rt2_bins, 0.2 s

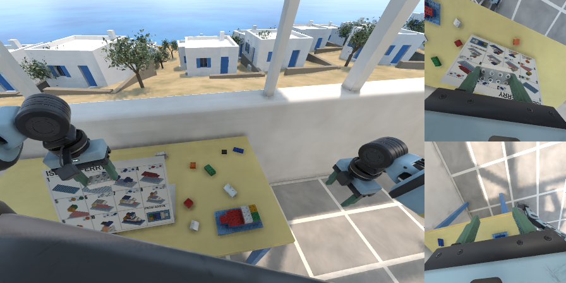R 459 -367 207, 1 0 -100, -95 -30 -1, 71. L 298 368 336, 1 0 -100, -45 89 0, 62. Base. Head 10 44. Camera 105 12 718, 71 13 -69, 18 -98 0

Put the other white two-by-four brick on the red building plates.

0 128 128 128 128 128 128 90 128 128 128 128 128 128 133 144 147 117 128 128
